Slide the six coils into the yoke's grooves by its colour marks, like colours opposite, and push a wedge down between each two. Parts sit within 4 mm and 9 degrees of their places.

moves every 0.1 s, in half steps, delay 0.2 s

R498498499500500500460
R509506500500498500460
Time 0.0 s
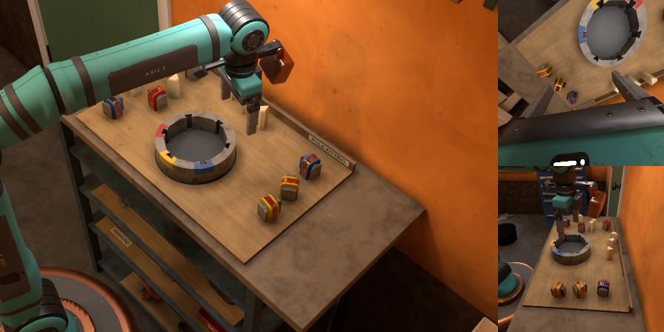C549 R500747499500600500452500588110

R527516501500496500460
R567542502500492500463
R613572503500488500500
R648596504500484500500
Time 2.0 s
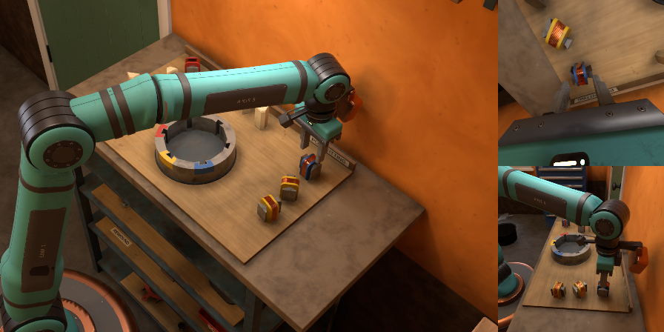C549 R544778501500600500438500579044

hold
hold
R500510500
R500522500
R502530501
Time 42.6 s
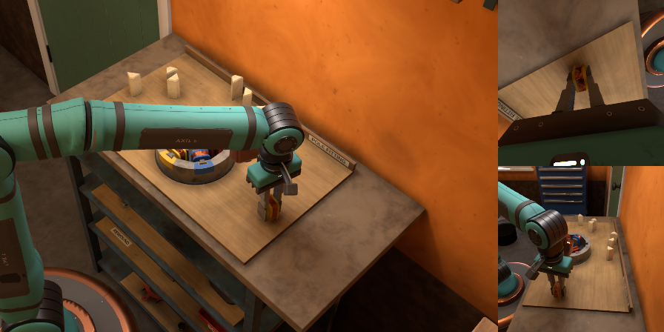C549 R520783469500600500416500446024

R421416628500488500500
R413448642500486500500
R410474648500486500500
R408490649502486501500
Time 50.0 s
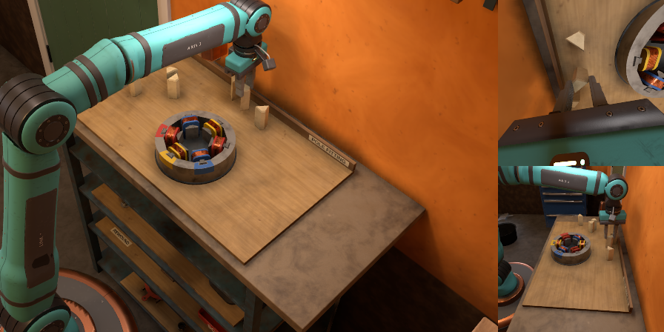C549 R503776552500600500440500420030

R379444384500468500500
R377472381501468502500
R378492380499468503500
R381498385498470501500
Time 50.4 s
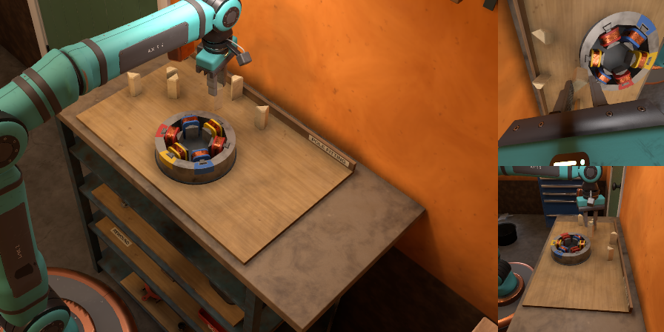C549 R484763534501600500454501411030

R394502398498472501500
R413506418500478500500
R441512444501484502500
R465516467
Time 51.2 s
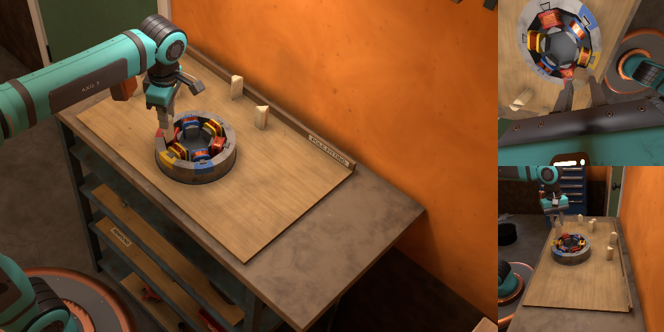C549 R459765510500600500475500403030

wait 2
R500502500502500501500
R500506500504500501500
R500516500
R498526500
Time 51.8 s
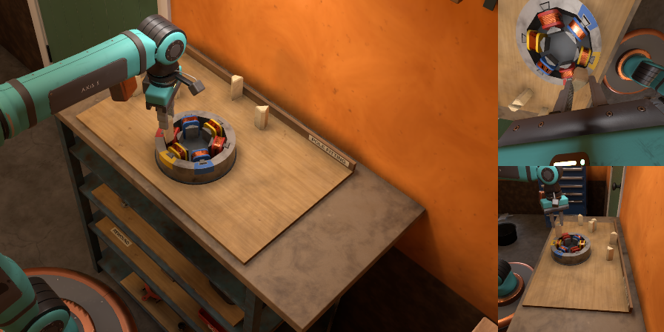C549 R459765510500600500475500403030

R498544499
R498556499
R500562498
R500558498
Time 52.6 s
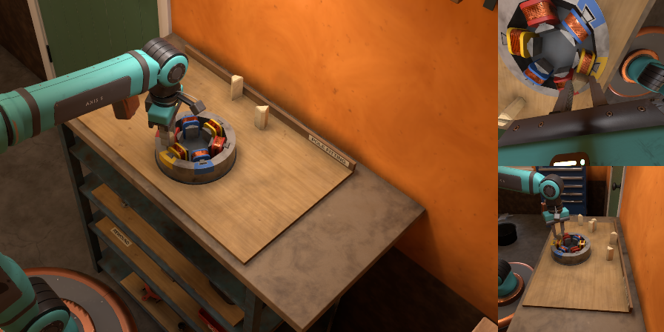C549 R459780510500600501475501403030

R500504500
hold
hold
R498502500500500500516
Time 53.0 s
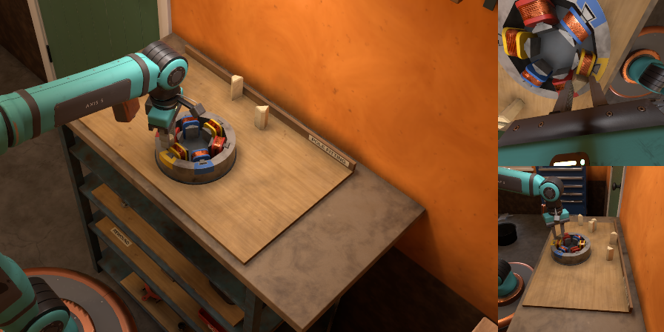C549 R459781510500600502475501403030

hold
hold
hold
R498488499
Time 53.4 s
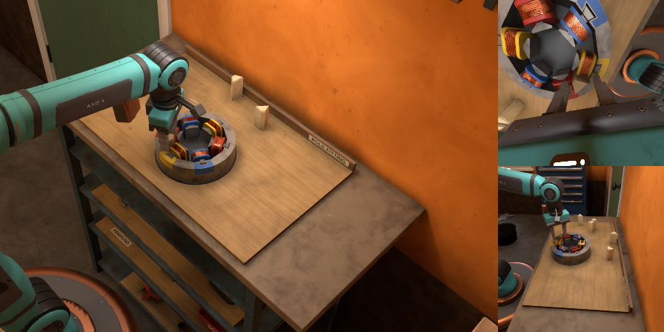C549 R459782510499600501475501403046

R498476500
R490464517
R473458548500498500500
R454464586500496500500
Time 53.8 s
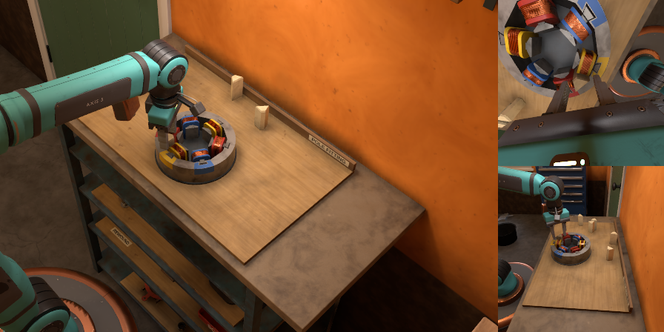C549 R459780511500600502475501403046

R438478621500494500500
R427490639500492500500
R422498650500492500500
R421498651500492500500
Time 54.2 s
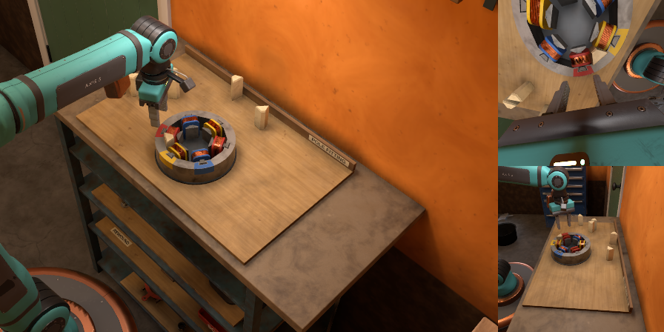C549 R451775526500600501477501403046

R421498650500492500500
R428500637500492500500
R438500615500492502500
R454502585500494502500
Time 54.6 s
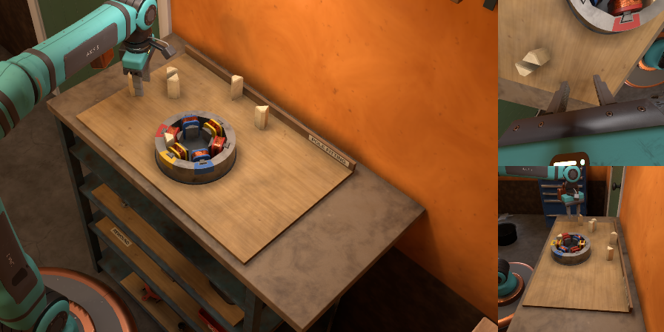C549 R439774552501600500482500402046

R470506554
R484508527
hold
hold
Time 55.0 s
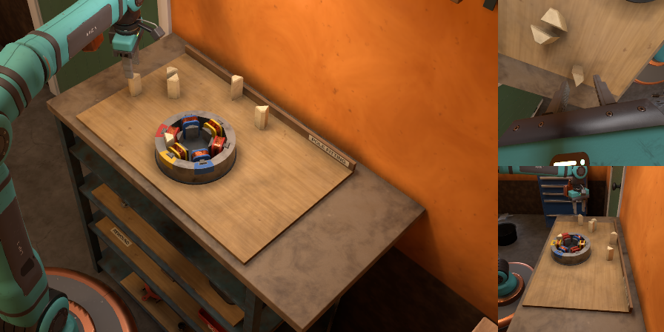C549 R431775566500600499485500401046

hold
R500512498
R500524498
R500532498500498500500
R500528498
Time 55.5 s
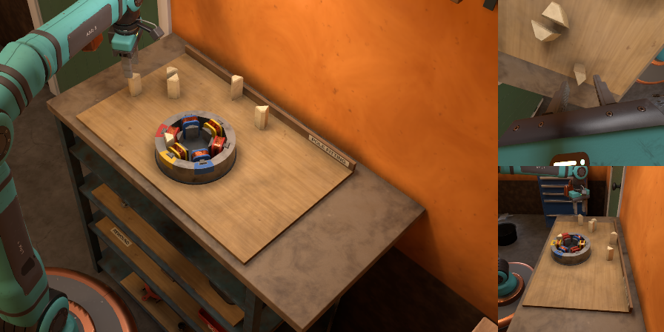C549 R431777567500600500485500401046

R500520498
R500512498
hold
R499500496500500500460
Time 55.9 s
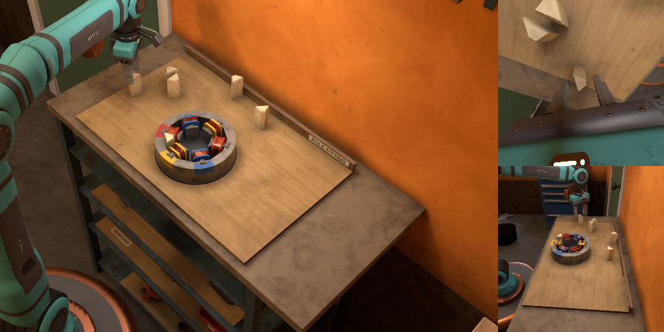C549 R431782567500600500486500401046

R499498496500500500460
R500498498500500500462
hold
R500496498
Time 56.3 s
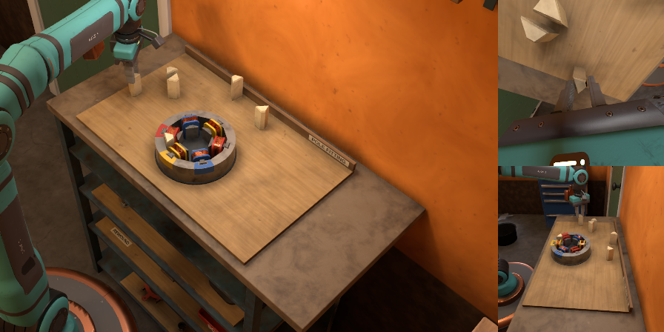C549 R431783567500600500486500401021

R500486498
R505468493
R527436476502502500500
R554410456502504500500
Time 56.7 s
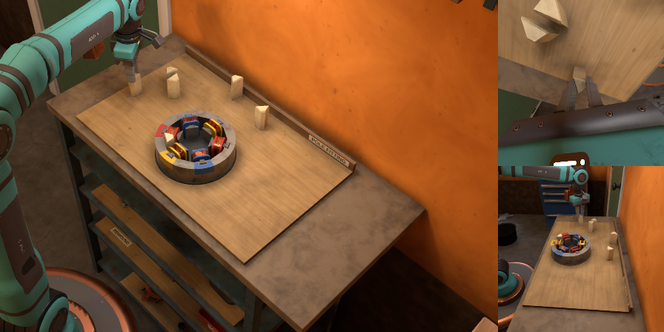C549 R431782567500600499486499401020

R589404429500506500500
R612418413500508498500
R627450403498508498500
R629474399500508498500
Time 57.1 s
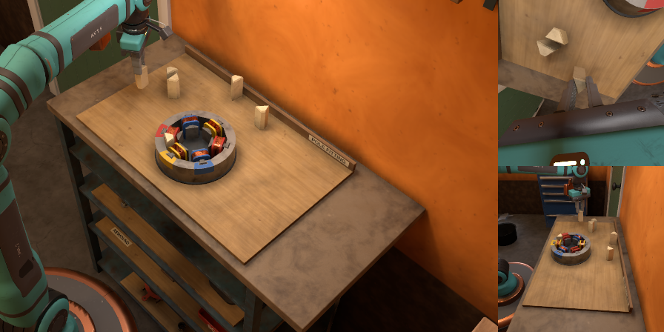C549 R439770561499600501484500401020

R630490399500508498500
R626496403500508498500
R610500417498508498500
R588502432498506498500
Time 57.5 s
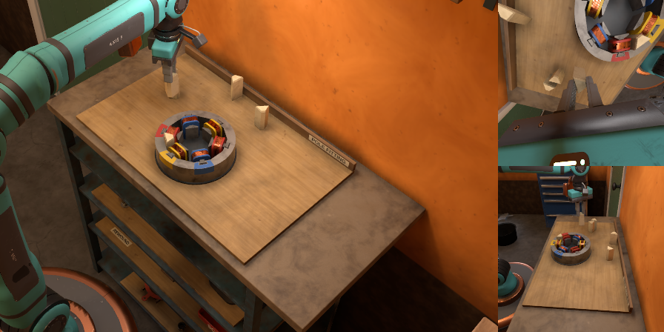C549 R461763545499600501480501402020

R557506454
R532510472500502498500
R515508486
hold
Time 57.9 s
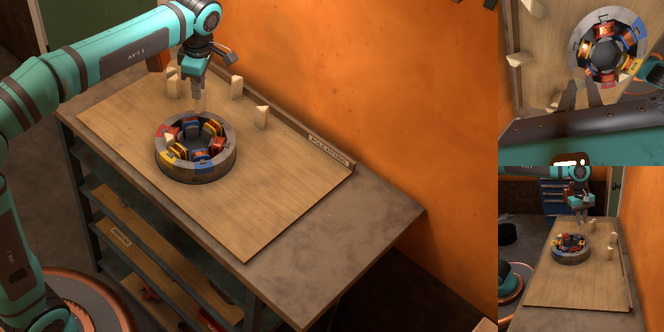C549 R477764532500600500476500403020

hold
hold
R498504500499502502500
R500510500
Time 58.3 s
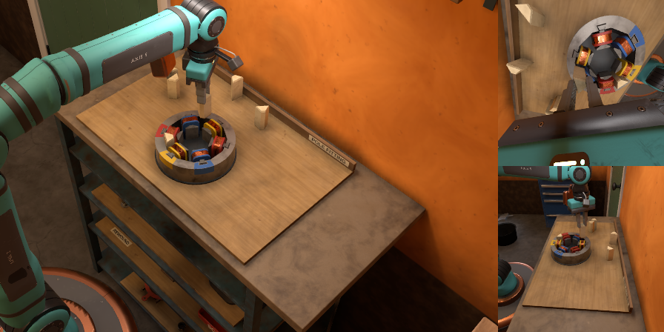C549 R479765531500600500476500403020

R500520500
R500528498
R497542497
R498554499
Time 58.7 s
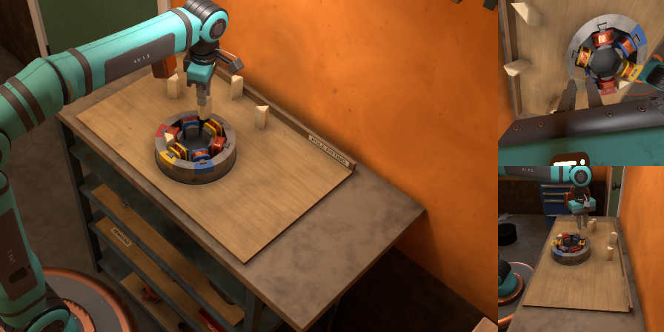C549 R479768531499600499475499403020

R500560498
R500558498
R500546498
R500532498
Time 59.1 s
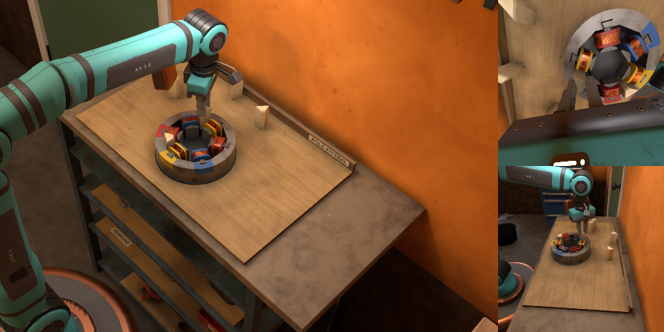C549 R479777531499600499475499403020

R498514499
R500500498
hold
hold
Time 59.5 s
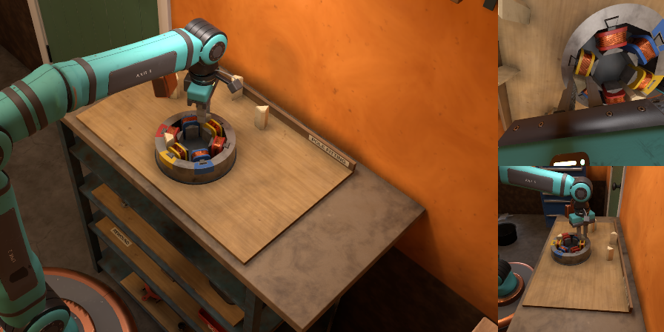C549 R479782531500600500475499403020

R500500498500500500524
hold
hold
R498496499
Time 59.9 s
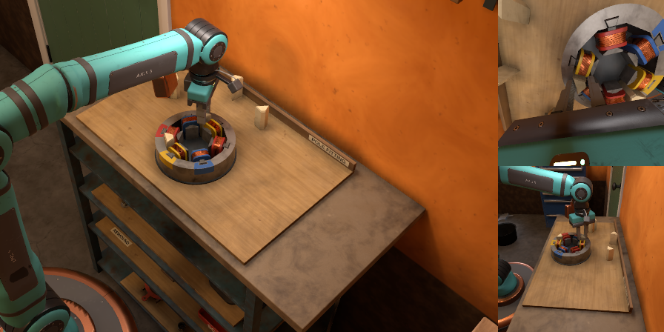C549 R479782531499600499475499403037

R498488499
R498476499
R504468507
R512464522500502500500
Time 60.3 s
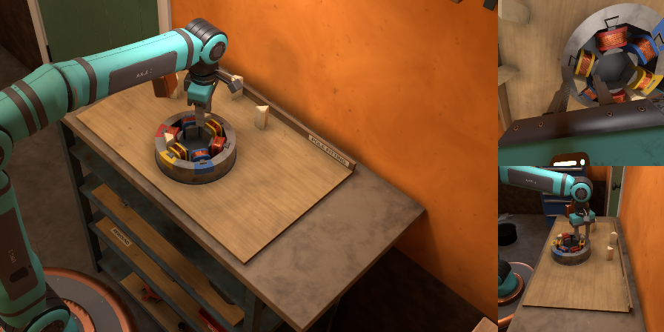C549 R479781531499600499475499403044

R528472553500506500506
R548482591500508500500
R563492620500512500500
R569498634500512500500
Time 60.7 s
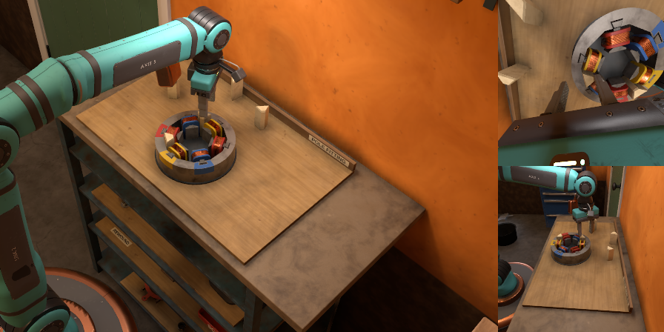C549 R482776537499600499473499404050

R565500625501512498500
R555498604501510497500
R539498575
R525496546502504499500
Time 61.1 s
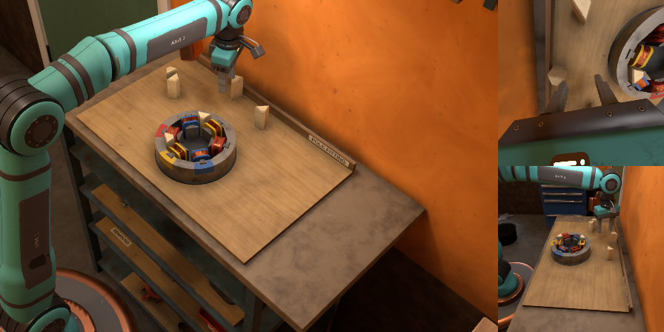C549 R494776559499600499466499406050

R513496523
R505496507
hold
R499498498502500499500
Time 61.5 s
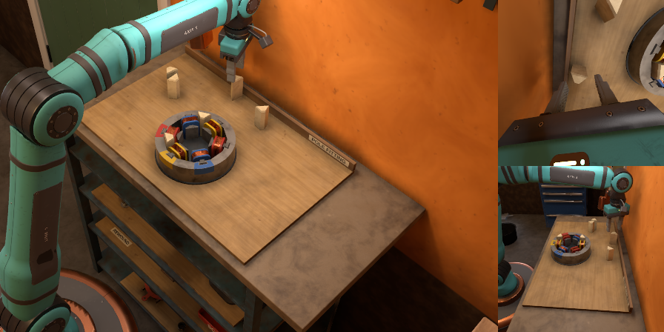C549 R498776567500600499464499407050

hold
hold
R500510496
R500524496500498500500
R500532496
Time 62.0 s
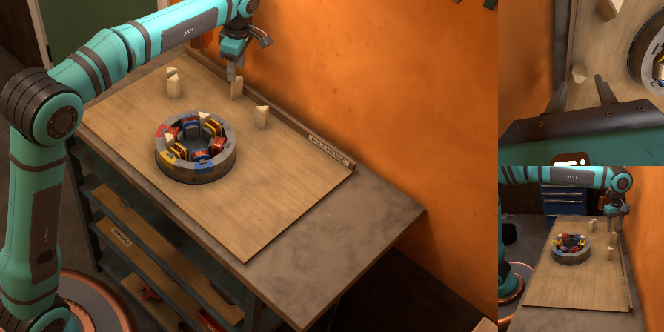C549 R498776567500600500464500407050

R499530498
R499522498
R499512498
hold
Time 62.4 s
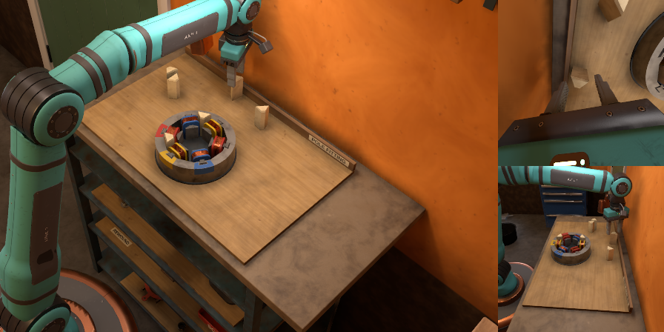C549 R498781567500600500465500406050

R499500496500500500460
R499498496500500500460
R499498496500500500462
hold
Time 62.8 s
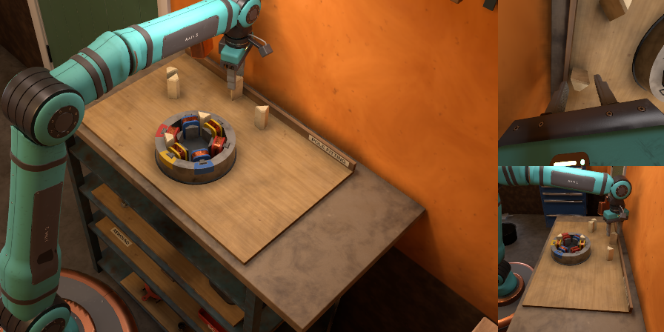C549 R498783567500600500465500406038

R499496498
R499484496
R498466488
R493430458502498499500
R485402420502496499500
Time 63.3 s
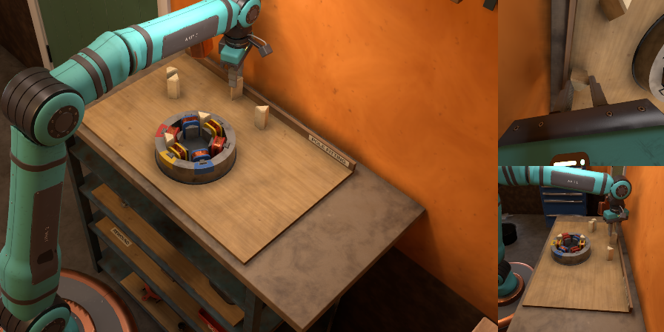C549 R498783567500600500465500406030

R477390376502494499500
R471402349500492500500
R469434333498492501500
R468466329497492499500
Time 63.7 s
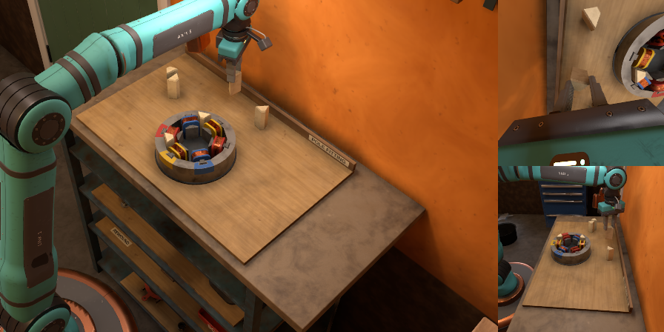C549 R496769556500600501467501406030

R468488330497492499500
R469498334498492501500
R471508354498492501500
R476516380
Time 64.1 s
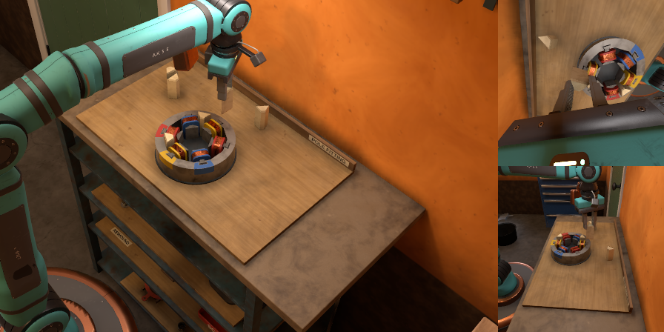C549 R491761527500600501471501404030

R484522419498496501500
R492524453
R495518479
hold
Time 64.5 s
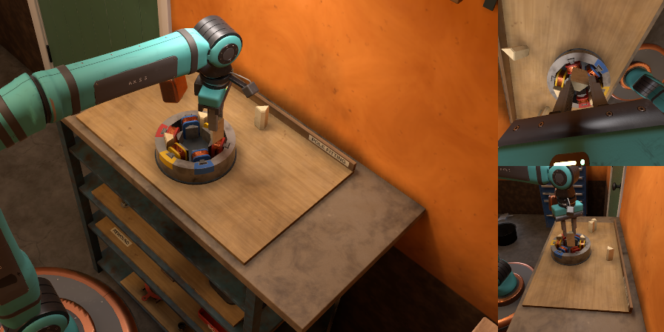C549 R487763506500600501475501403030

R497500497
hold
hold
hold
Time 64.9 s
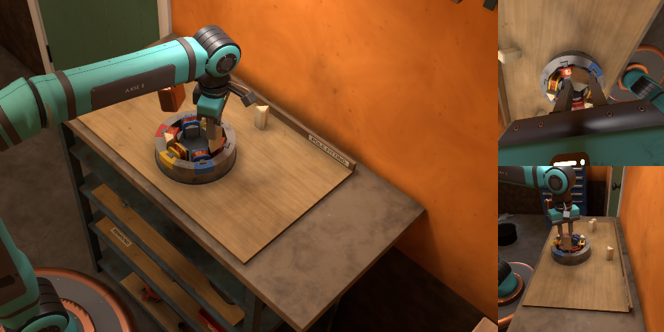C549 R487765503500600500475500403030

hold
R498498500
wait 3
R500502498
R500508498
R500518498500500502500
R500528500
R500542500
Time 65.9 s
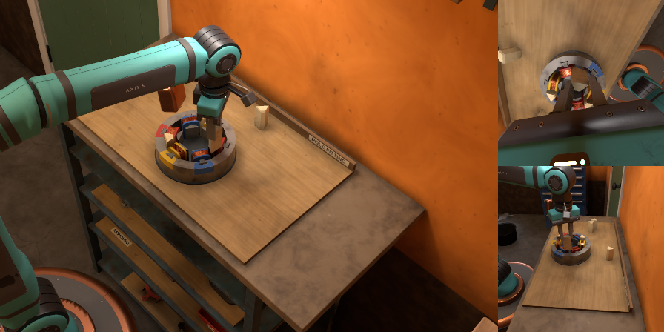C549 R487766503500600500475500403030

R498556499
R498560499
R498562499
R500552500
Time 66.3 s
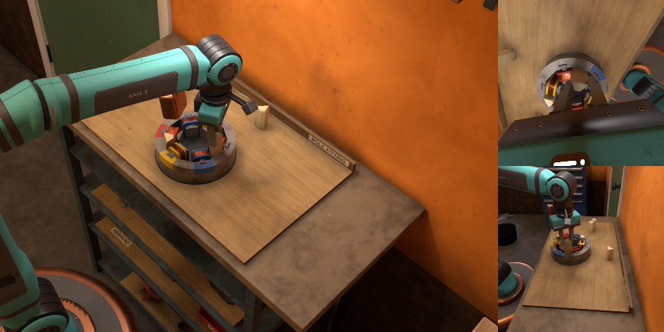C549 R487772503499600500475500403030

R498534499
R498512499
R498498499
hold
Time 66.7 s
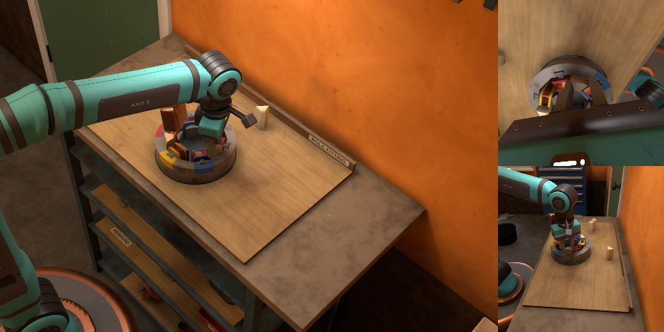C549 R487782503499600500475500403030

hold
R498498499500500500516
hold
hold
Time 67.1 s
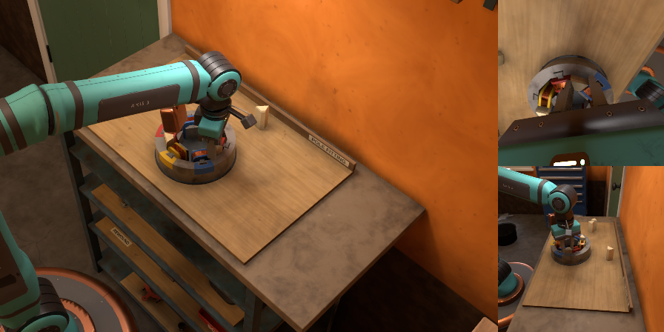C549 R487782503499600500475500403030

hold
R500490498
R500476498
R507466511500496498500
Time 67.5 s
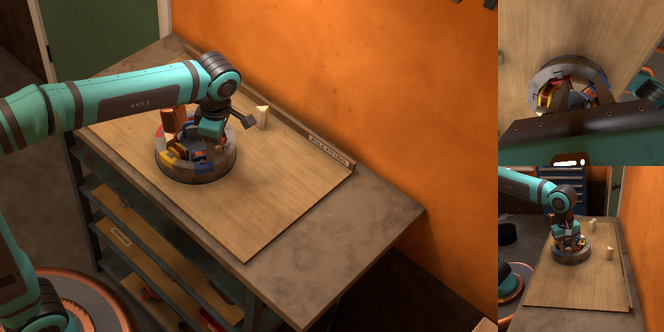C549 R487782503499600500475500403046

R522464530500490498500
R548474560500482500500
R575486594500474500500
R595494620500466500500
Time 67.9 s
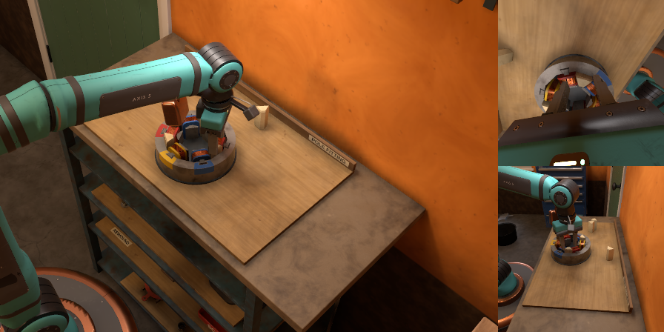C549 R489777506499600500479500402046

R602498632500462500500
R597498625502464498500
R585498607502470498500
R563498579502478498500
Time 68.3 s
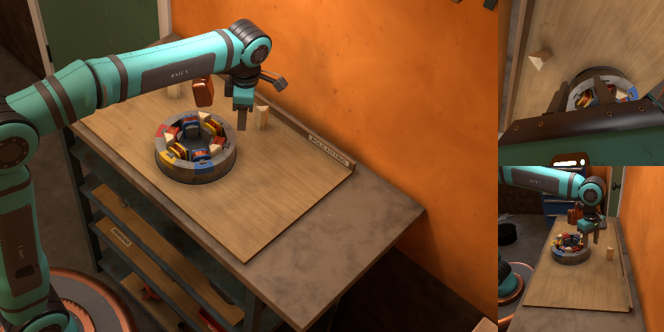C549 R505776526499600499498499400046

R539498548502486498500
R518498524
R505496509
hold
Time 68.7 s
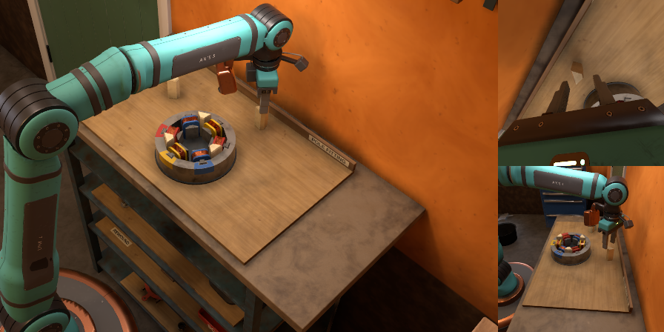C549 R516776539500600500511500401046

R500498500
hold
hold
R500510498500498500500
R500524498
